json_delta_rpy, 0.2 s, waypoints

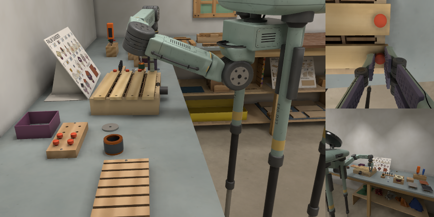R 411 -422 98, -1 -3 -100, -32 -95 3, 16. Base. Camera 794 921 455, -28 -88 -38, -95 31 -1

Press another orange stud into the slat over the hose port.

{"arm": {"rotation": {"roll": 0.1, "pitch": 0.0, "yaw": 0.0}, "grip": 0.00}, "base": {"forward": 0.0, "left": -0.2, "turn_left": 0.0}}
